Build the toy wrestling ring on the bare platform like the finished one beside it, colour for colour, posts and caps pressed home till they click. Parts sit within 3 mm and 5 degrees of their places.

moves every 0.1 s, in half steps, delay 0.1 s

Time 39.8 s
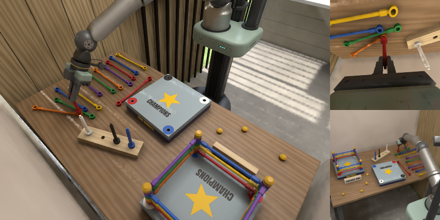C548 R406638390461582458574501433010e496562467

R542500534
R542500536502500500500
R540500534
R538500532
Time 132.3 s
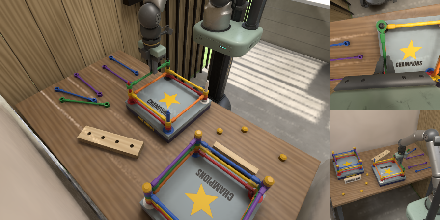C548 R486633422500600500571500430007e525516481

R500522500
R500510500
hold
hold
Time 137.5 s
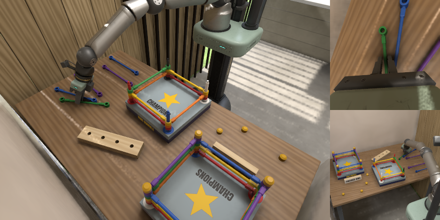C548 R399661410460590485516523596013e486580476

hold
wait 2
R500474500
R500442500
R500406500
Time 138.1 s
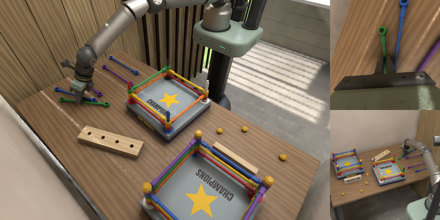C548 R399660410460590485516523596007e486578476

R500386500
R502374500
R508378497500498500500
R529394491502494498500e516438516
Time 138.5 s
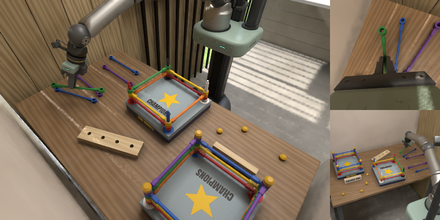C548 R399636410459590485516523596007e488565479

R557416484502488498500
R588450474502480498500
R611480468504474496500
R621498464504472496500
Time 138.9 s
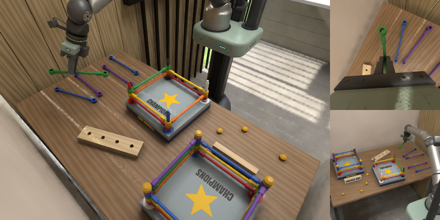C548 R411617406462591482507522597007e492548483

R625502462502470496500
R625502462502470496500
R623502462500472496500
R625502462500472496500
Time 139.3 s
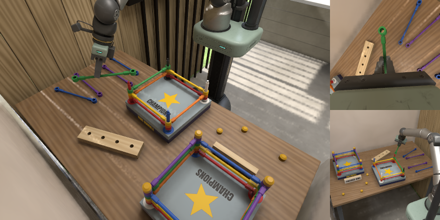C548 R438617398468592476485520597007e500534486

R625502464500470498500
R623502462500470498500
R623502464500472498500e524480495
R623502464498472500500
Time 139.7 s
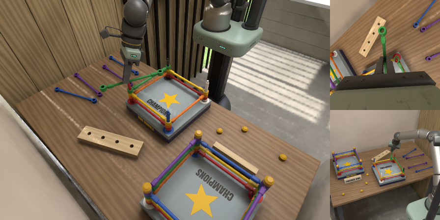C548 R465618390475592470464520591007e507527485

R623502462498470500500
R623500462498470500500
R621502464496472500500
R615502467496474500500
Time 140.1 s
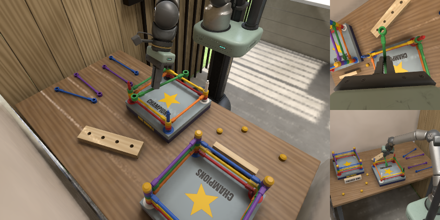C548 R493618382482592464445521581007e514523483

R601504471496476502500
R566512479498484502500
R531518490498492500500
R510516497
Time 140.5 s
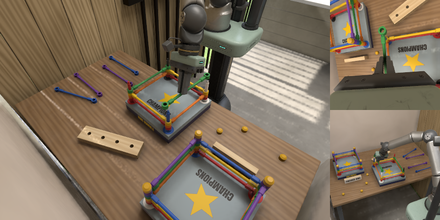C548 R514619376487590459432522570007e520521478

hold
hold
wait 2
R500508500
R500518500
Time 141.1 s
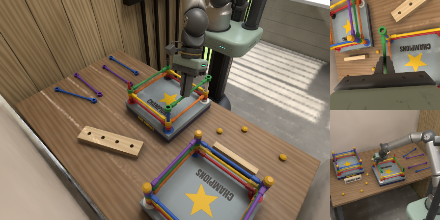C548 R515621375488590458431523569007e520522477

R500522500
R500524500
R500536500
R500548500
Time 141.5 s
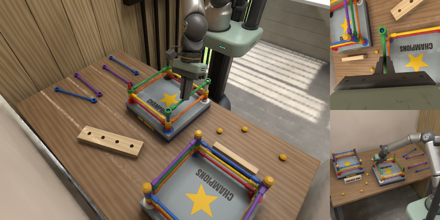C548 R515626375488590458431523569007e520523475

R502544500
R500530502
R500514502
R500506500
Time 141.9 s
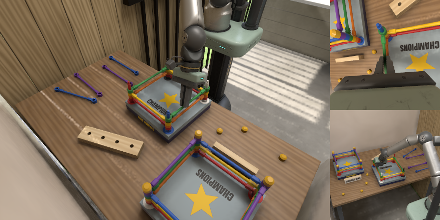C548 R515634375488590458431523569007e520526471

hold
hold
R500500500500500500512
hold
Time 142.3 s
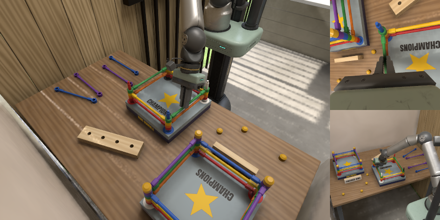C548 R515635375488590458431523569007e520527471

hold
hold
R500494500
R500472500
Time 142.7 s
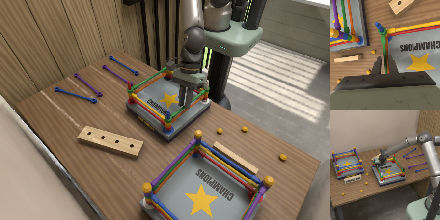C548 R515635375488590458431523569019e520527471

R500448500
R500438500
R496442502502502500504
R488460515502506498500
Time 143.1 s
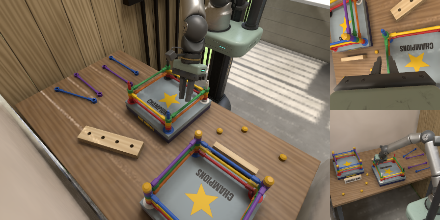C548 R515624376488590459431523569021e520523475

R474480537504512496500
R451500566507524491500
R432514590509534487500
R423520603511538487500
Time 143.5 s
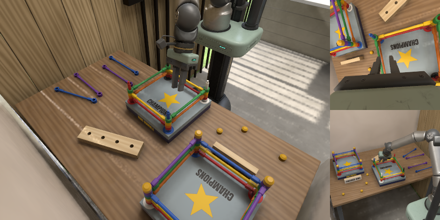C548 R507621386487592464443523579023e519519482

R421520605511538489500
R421522605511540489500
R421520605511540489500
R423520603511540491500
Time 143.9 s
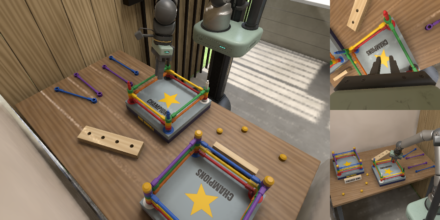C548 R489626410487596475471520594023e515516494

R423520603511540493500
R423520605511540495500
R421520605510540497500
R421520605510540497500
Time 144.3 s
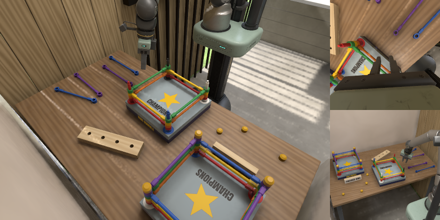C548 R474630430486598485498514599023e512515502

R423520605510542497500
R423520603510542499500
R423518603510540501500
R421520605510540501500e474518521
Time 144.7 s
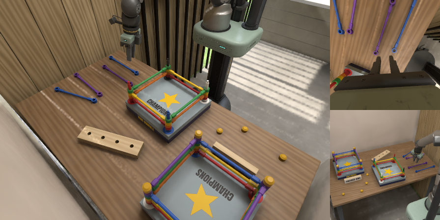C548 R455635456485599498533507594023e509517508

R421520603510540503500e472522519
R425524603511540505500e471524513
R432532592511536505500
R453552564506526503500
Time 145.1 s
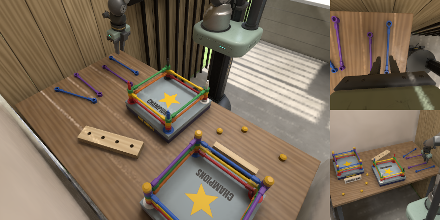C548 R438640478485598510560501580023e503521512

R475570533504514502500
R489568513502504502500
R493558507
R496532502
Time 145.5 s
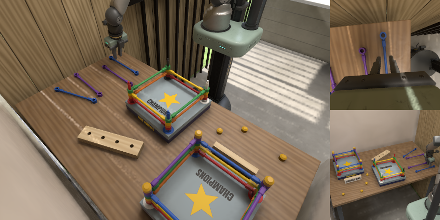C548 R433654486485598514567499574023e495530510

R500510500
hold
hold
R498512500
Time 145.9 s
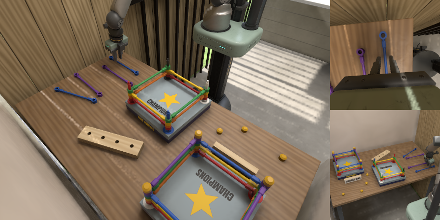C548 R432656486485598514567500574023e493532509

R496524502
R496528502
R496524502
R498514502
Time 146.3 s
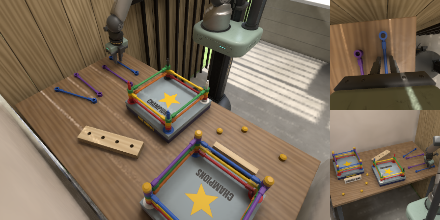C548 R432661486485598514567500574023e491535509

hold
hold
R500500500500500500476
hold
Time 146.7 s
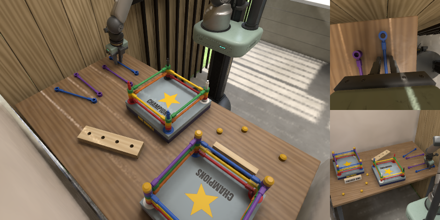C548 R432662486485598514567500574023e491536508

hold
hold
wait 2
R500474500
R500444500
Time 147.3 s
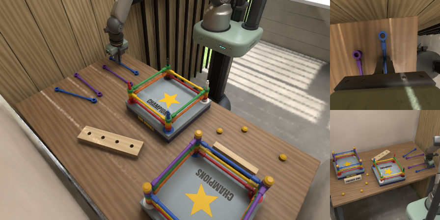C548 R432662486485598514567500574007e491536508

R502412500
R502390498
R506380495500500500500
R517386488
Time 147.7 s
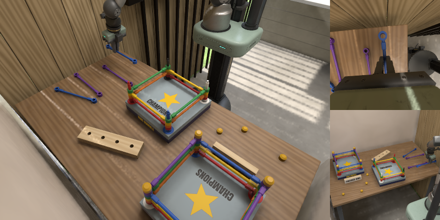C548 R432641486484598514567500574007e498526512

R541408467
R565434451500502500500
R585462436
R595482429500502498500
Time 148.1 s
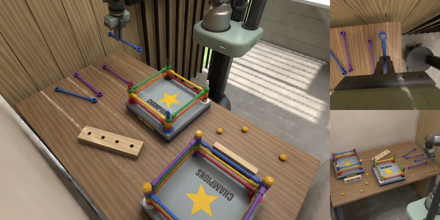C548 R443623478484598514568501574007e511514513

R596490425500502498500
R596490425
R598490427500502500500
R598490427
